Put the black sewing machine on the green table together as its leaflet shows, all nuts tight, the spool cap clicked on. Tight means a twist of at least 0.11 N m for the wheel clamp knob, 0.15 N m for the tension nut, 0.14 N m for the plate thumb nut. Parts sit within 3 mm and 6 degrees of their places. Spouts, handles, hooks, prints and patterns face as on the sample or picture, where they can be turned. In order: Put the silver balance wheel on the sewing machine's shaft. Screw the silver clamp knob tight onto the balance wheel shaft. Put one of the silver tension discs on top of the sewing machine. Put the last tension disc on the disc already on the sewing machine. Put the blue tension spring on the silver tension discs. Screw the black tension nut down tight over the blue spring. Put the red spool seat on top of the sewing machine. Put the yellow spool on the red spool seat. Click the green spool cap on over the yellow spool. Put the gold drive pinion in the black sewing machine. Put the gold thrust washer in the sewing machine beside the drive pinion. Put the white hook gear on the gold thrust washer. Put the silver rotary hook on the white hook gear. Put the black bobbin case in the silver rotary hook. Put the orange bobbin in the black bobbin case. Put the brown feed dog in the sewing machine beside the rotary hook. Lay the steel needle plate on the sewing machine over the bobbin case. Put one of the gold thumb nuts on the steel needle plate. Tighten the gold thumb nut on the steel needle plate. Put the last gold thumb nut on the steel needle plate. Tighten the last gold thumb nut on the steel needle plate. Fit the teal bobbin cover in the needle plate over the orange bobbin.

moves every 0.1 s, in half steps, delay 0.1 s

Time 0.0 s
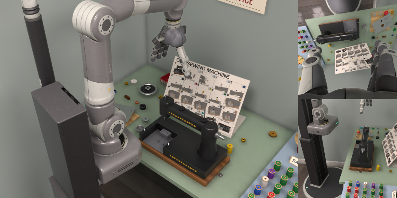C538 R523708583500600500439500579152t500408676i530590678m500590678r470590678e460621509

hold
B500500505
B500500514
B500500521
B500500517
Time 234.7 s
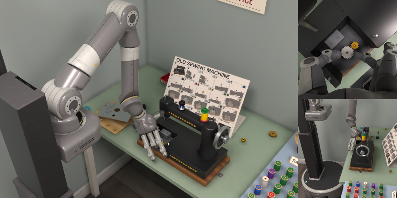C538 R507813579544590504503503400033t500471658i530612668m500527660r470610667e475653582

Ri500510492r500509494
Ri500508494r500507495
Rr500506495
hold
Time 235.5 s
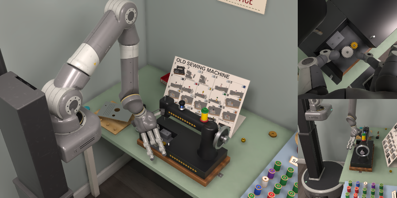C538 R507809580544590504502503400043t500466658i530624657m500533661r470624657e473649581

R475452514498514500500
R464466525496518499500
R459478526496520499500
R457484530496518499500
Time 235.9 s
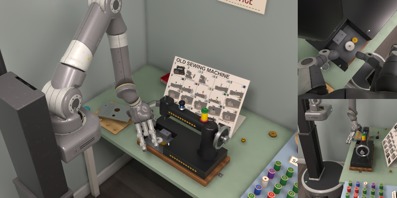C538 R501800583544590497490502401046t500464658i530624657m500534661r470625657e459640583

R461490528496516499500
R465496527496516499500e427508529
R469500528498516500500e461506514
R471502528498514500500e493502503
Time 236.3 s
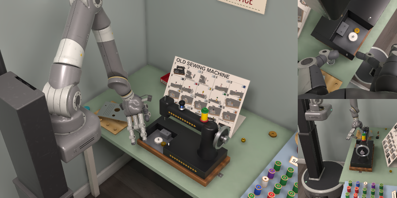C538 R492798590543590490477500403046t500464658i530624657m500534661r470625657e441640590

R472504526496514499500e519502497
R473522540496522499500
R477544557498528502500
R485556558497526504500
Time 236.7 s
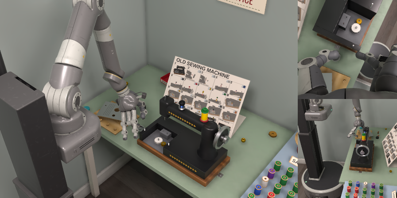C538 R486801598542589482463498407046t500464658i530625657m500534661r470625657e443642591

R495554548498522502500
R498546536498516502500
R497536530500512502500
R499528522502510500500
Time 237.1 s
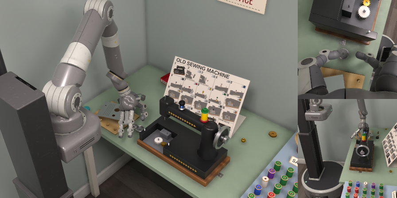C538 R485813608537589473449495414046t500464658i530624657m500534661r470625657e451655597

R500518514500506500500
R501508508500504500500
hold
R500500500
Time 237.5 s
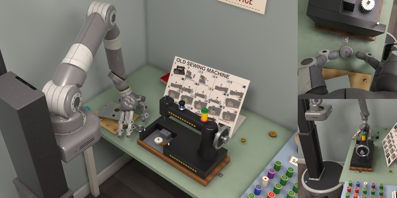C538 R485816611535589471445495417046t500464658i530624657m500534661r470625657e453661599

hold
hold
R500512500
R500524500
R500528500
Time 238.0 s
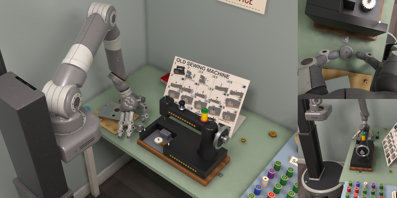C538 R485818610535589472445495416046t500464658i530624657m500534661r470625657e453662600

R500526502
R500520500
R500514498
R500506500
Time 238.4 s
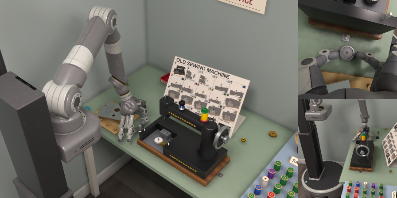C538 R484823611535589472445495416046t500464658i530624657m500534661r470625657e453667602

hold
R500500500
hold
Rt500502500m500497499
Rt500503500m500496499
Rm500495500
Rt500506500m500495500
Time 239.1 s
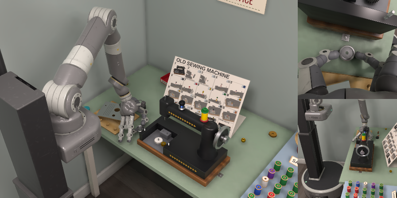C538 R484824611535589472445495416043t500466658i530624657m500532660r470625657e453668602

Rt500502500m500499500
Rt500503499i500497502m500496498r500498502
Ri500493506m500495498r500494505
Rt500503499i500492506m500494498r500493506
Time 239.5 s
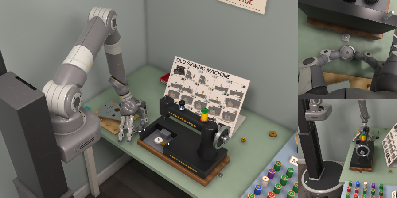C538 R484823611535589472445495416039t500468658i530622659m500530660r470624658e453667602

Ri500492506r500493505
Ri500492506r500492506
Ri500493505r500492506
R502498500i500493505r500492506
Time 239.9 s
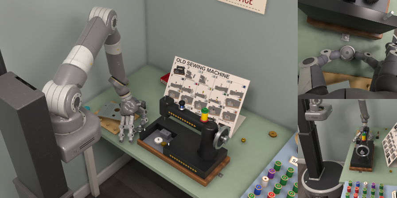C538 R484823610535589471445495416039t500468658i530613666m500530660r470618662e453667602

R502480500502498498500
R500460500t500504499i500496502r500492505
R491440491498494498500t500505498i500496502m500494498r500493505
R487426480498490498500t500504498i500494503m500495498r500492505
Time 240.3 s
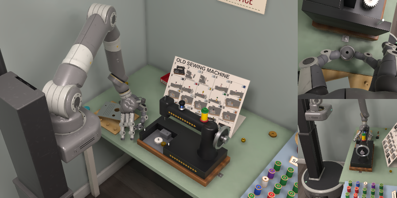C538 R484817610536589473446496416038t500468658i530606671m500529660r470610668e452663600

R503418466500482498500i500494503m500494498r500493504
R528418452500474498500t500505498i500494503
R548430441502468498500i500495503m500493497r500495502
R557446436502468498500i500496502r500495503
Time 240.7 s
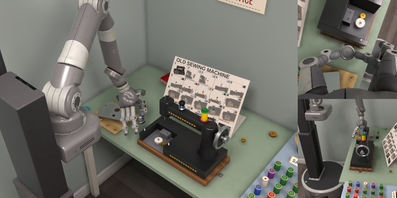C538 R487800602541589480461497408038t500468658i530599674m500530660r470602673e448645592

R543470448502476498500i500497502r500494503
R530494462502484498500e473494504
R525504470500486498500e473508516
R523504467500486498500e495506507
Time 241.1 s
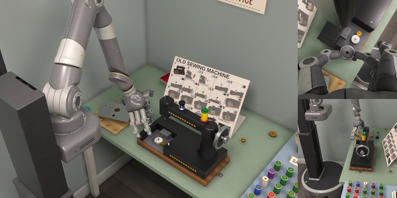C538 R496794591545589489478499402038t500468658i530596676m500530660r470596676e443637587

R524506465500488498500e536502489
R526520466500486500500e574508479
R527530472502484500500e586518479
R524536475502484500500e584524481
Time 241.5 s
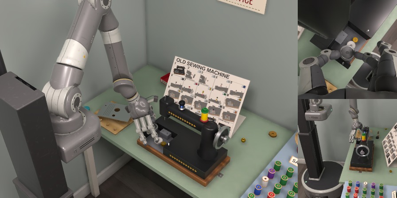C538 R502798584546589494489499401038t500468658i530596676m500530660r470595676e450639586

R521536479502486500500e578528480
R521532485502488502500
R518524491502492502500
R511516494500494500500
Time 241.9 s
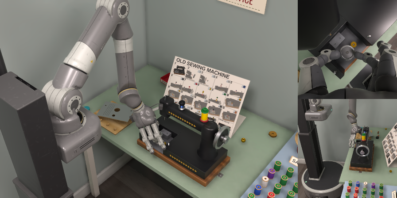C538 R507805580545589500499500400038t500468658i530596676m500530660r470595676e466645582

R505506497
hold
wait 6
R498502500
R498506500
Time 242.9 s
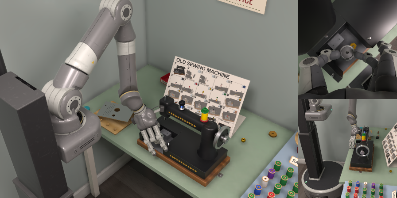C538 R508807579545589500501500400038t500468658i530596676m500530660r470595676e469647582

R498508500
R500510500
R500510502
R500508502
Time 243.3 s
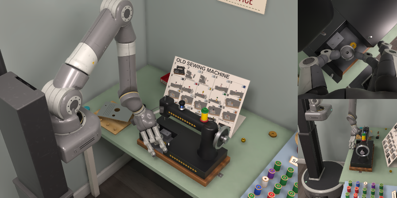C538 R507809579545589500501500400038t500468658i530597676m500530660r470595676e470648583

R502508502
R502508500
R502508500
R500506500
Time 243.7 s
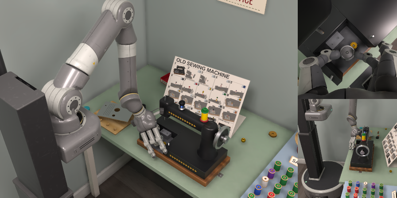C538 R507811579546589500500500400038t500468658i530598675m500530660r470595676e471650584

hold
hold
R500502500t500503499i500498501m500495499
Rt500501500i500499500m500499500
Rt500499500i500499500m500501500
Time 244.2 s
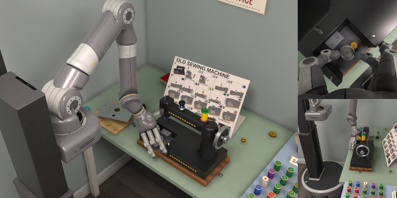C538 R507811579546589500500500400038t500468658i530598675m500529660r470595676e471651584

Rt500498500i500499500m500502500
Ri500500501
Ri500499501
Rt500499500i500499501
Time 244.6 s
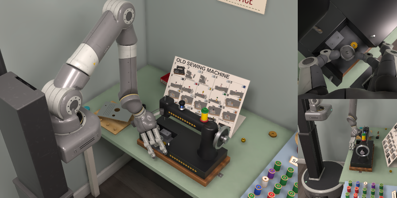C538 R507811579545589500501500400041t500467658i530599674m500531660r470595676e471651584

hold
Ri500498501
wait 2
R500482500t500502500i500519488m500499501r500521487
R497460504i500523484
R482448513500498498500t500501500m500499500
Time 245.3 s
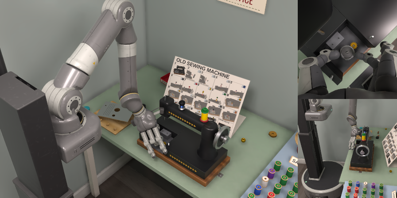C538 R507808580546589500501500400041t500467658i530609669m500531660r470606670e471650583

R463446527501498496500i500511490r500512491
R452452549499500494500i500506495
R447462565r500507495
R454474572496500497500r500504497
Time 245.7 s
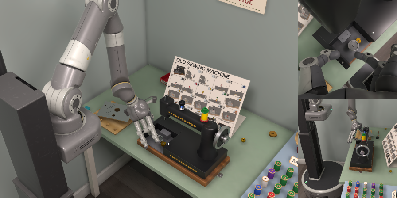C538 R499797588548588501502500400039t500468658i530624657m500530660r470622659e457639583

R465482571494500497500e415496527
R468488578e451502517
R468496586496500499500r500502498e478508513
R472508591
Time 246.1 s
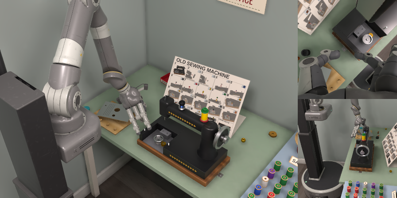C538 R491793605549587499502497400039t500468658i530625657m500530660r470623659e440637588

R479524594498498502500
R490536592500494500500
R498542591502492498500
R499544587502492498500
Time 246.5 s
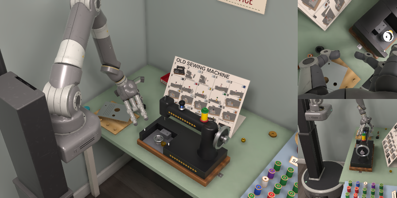C538 R487799626550587498504496400039t500468658i530625657m500530660r470623659e439645594

R499542583504492499500
R502540575504492499500
R502534567502492498500
R501528557502494498500
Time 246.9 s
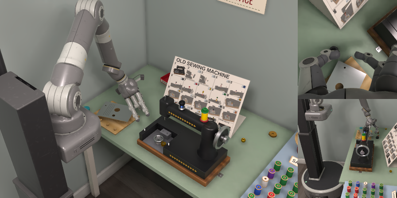C538 R487809643550586502510497401039t500468658i530625657m500530660r470623659e441658601

R501524547
R503518535502496500500
R502512525502496500500
R500508514
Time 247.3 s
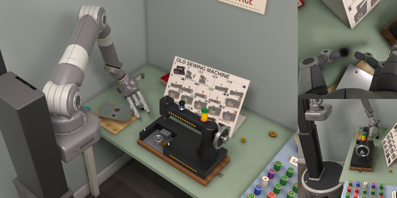C538 R487814653551586504513497401039t500468658i530625657m500530660r470623659e442666605

hold
R500500502
R500500500
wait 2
R500512500
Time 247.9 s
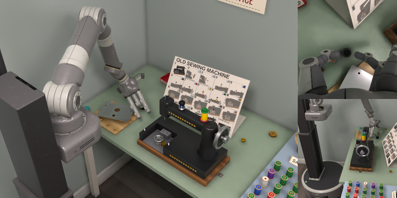C538 R487815655551586505513498401039t500468658i530625657m500530660r470623659e442668605

R500524502
R500530500
R502526500
R500520498
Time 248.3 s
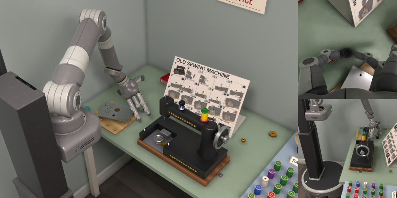C538 R487819655551586505513498401039t500468658i530625657m500530660r470623659e442672607

R500514500
hold
hold
hold
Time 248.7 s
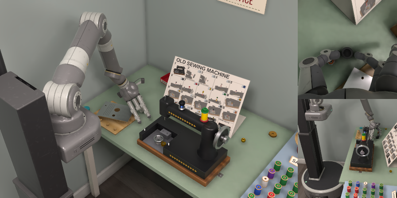C538 R487822655551586505513498401039t500468658i530625657m500530660r470623659e442675608

hold
Rt500505500m500496500r500502498
Rm500495500
Rt500505500m500495500
Rt500503500m500495500
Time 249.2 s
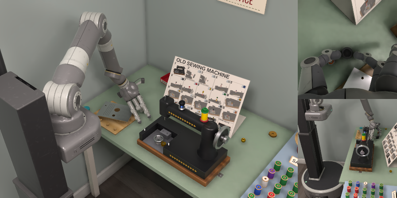C538 R487822655551586505513498401032t500471658i530625657m500526660r470622659e442675608

Rt500503500m500495500
Rt500499499m500499499
Rt500500498i500496504m500497498r500500499
Ri500493506r500497503
Rt500502499i500493506m500496499r500496504
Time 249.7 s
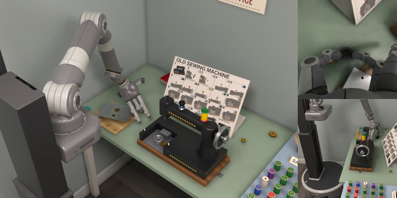C538 R487822655551586505513498401028t500472658i530623658m500523659r470620661e442675608

Ri500493505r500496503
Ri500493505r500495504
R500502500502500498500t500503499i500493505r500496503
Ri500492505
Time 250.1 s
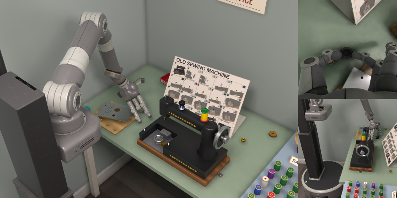C538 R487822655551586504513497401028t500472658i530614666m500523660r470617663e442675607

hold
R502500502
R502484502i500497502r500497502
R502466498
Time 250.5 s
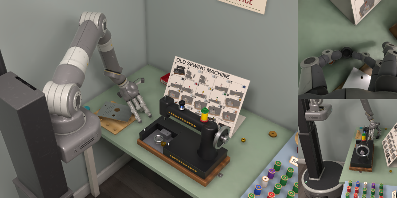C538 R487821655551586504513497401028t500472658i530607670m500523660r470615665e441675608

R503454478502504498500
R503450454501510496500t500502500i500500499r500504497
R504452434499514496500i500502498m500497499r500506496
R506454420497516495500i500504498r500507495
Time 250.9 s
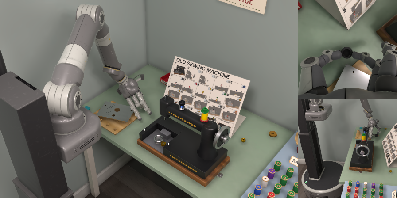C538 R488811648553585503509498400027t500472658i530605671m500523660r470609669e440665605

R510456412497516495500i500504498
R508456412497514495500t500503499m500496499
R508458410497514495500i500499500r500501499
R510462410497514495500i500498501r500499500
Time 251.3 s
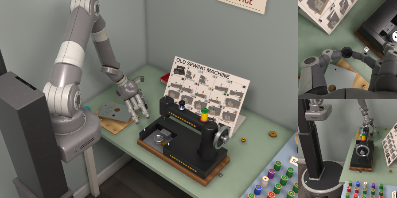C538 R489801628555583496497497400027t500472658i530609669m500523660r470615665e437653600

R516470409497514495500i500498502
R522480408497512495500r500501499
R529496405499510494500
R533508408501508492500r500505496e497506506
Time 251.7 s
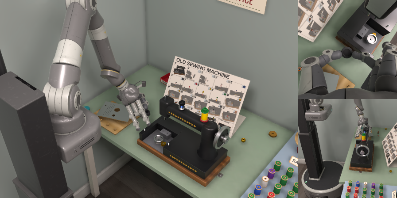C538 R494795608558581490488496401027t500472658i530607670m500523660r470609669e435645595

R532516412501506492500i500502499r500506496e506516511
R531520420503506494500i500502498
R527522431503506494500i500503498r500506495
R527524444501506496500
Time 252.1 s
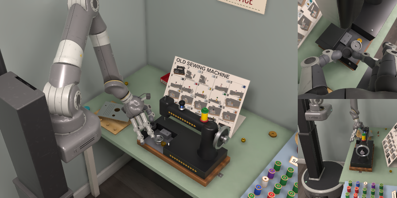C538 R501799589561578488483499401027t500472658i530608670m500523660r470613667e437648597

R525526459498506498500
R521526471
R515522482500502498500
R510514489
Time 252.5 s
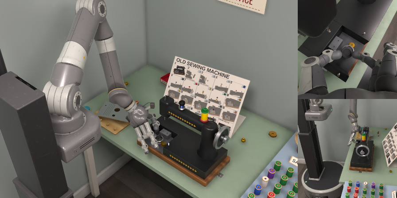C538 R506805580562577486480499402027t500472658i530611668m500523660r470610669e443654599

R505506495500502500500
hold
hold
R500500500
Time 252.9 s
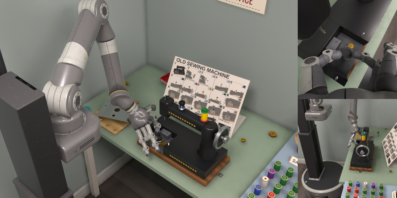C538 R507806579562577485479499402027t500472658i530611668m500523660r470610669e445656600

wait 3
R502500500
hold
R502502498
R500504498
R498504500
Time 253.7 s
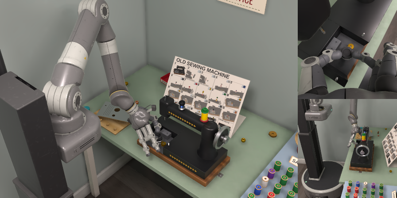C538 R507807579562577485479499402027t500472658i530611668m500523660r470610669e445657600

R496504501
R496506501
R498508500
R500508500501500504500
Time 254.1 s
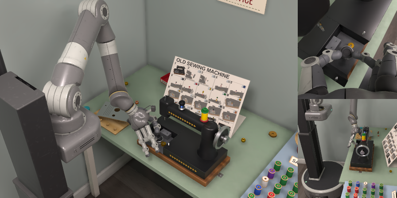C538 R506808579562577485479499402027t500472658i530611668m500523660r470610669e445658600

R504506499502500512500
R506504499503500519500
R506504499503500521500
R504502499504500515500
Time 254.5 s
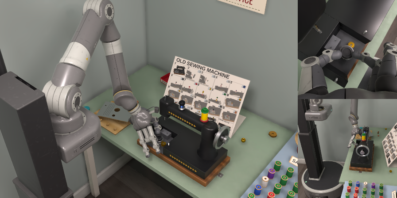C538 R507809579554583487479498402027t500472658i530611668m500523660r470610669e450656598

hold
R502502500
hold
Rt500502499m500496498
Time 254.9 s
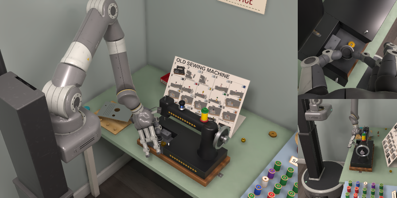C538 R507809579550586488479499402027t500472658i530611668m500523660r470610669e455653595

Rt500501500m500498499r500503498
Rt500501500m500500501r500501500
Rt500498500m500502500
Rt500497500m500503500
hold
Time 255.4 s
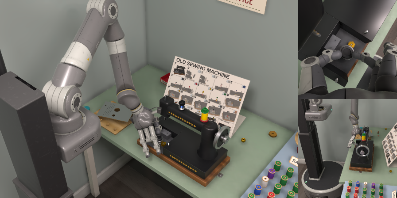C538 R507809579550586488479499402028t500472658i530611668m500523660r470610668e455653595

hold
Rt500498500
hold
hold
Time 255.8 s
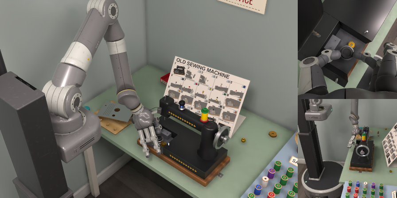C538 R507810579550586488479499402033t500470658i530611668m500526660r470611668e455653595

Rt500498501
hold
hold
R496486501500502502500t500506500i500514489m500496500r500514489
R491472505502506502500
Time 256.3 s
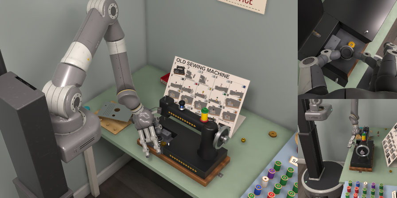C538 R507809579550586488479499402034t500469658i530611668m500526660r470611668e455653595

R482468509503516505500t500506500
R474474512505522507500t500501499m500498499
R471478520505522507500m500499500e462476496
R473480520505522507500t500500499m500497499e490472484
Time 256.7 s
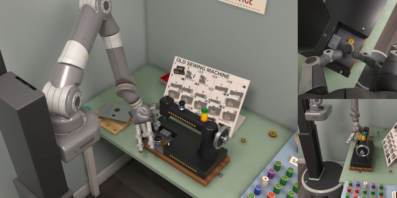C538 R503803581546588485469500405025t500474658i530624658m500522660r470624658e447647593

R475480520505522507500t500504498i500497503m500492497r500497503e523468469
R474480524507524507500t500501500i500500499m500499500r500500499e545466456
R470478534509528509500t500501501i500501499m500503501r500501499e552468451
R471482544508532511500m500505502e553478458
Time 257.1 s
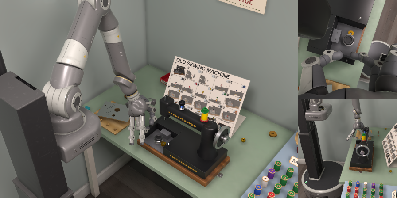C538 R497799586539591482452503412018t500475657i530622659m500517658r470622659e450640587

R476488551508534513500e552492468
R481498554508534513500
R487504555510532514500
R489506555512532512500
